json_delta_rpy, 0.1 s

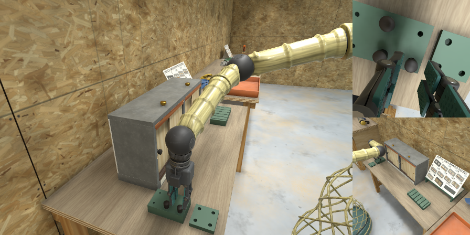R 777 156 98, 1 0 -100, -98 22 -1, 32. Base. Camera 703 652 632, 15 -90 -42, -99 -16 -1

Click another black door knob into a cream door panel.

{"arm": {"position": {"x": 0.2, "y": -0.2, "z": -9.7}}}
